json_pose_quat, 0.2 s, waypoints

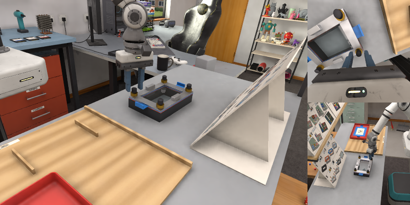R 503 286 79, 0 0 -100, -47 -88 0, 34. Base. Camera 881 -238 369, -44 77 -47, 85 52 6
{"arm": {"position": [0.503, 0.286, 0.079], "rotation": [0.000, 0.970, -0.244, 0.000], "gripper": 0.034}, "base": [0.000, 0.000, 0.000]}

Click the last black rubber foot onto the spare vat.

{"arm": {"position": [0.500, 0.285, 0.109], "rotation": [0.000, 0.970, -0.244, 0.001], "gripper": 0.074}}
